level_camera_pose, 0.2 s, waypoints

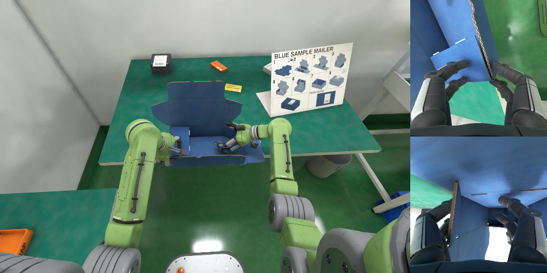R 75 684 509, -77 58 28, -31 5 -95, 70, tips 19 -42 147, 18 44 146, -18 43 146, -18 -42 147. L -129 630 403, 14 91 39, -32 42 -85, 42, tips 19 31 147, 18 -27 146, -18 -31 147, -18 30 147. Base. Camera 716, 0 80 60, 100 0 0
R519671377423558528469505405070t500500500i500500500m500500500r500500500 L468658351514591539468542415042t500500500i500500500m500500500r500500500 B500500500

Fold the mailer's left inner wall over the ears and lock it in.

R518675376424559528470507405071t500502501i500503502r500505500 L468658352517593532454536419039t500497499i500501500r500499500
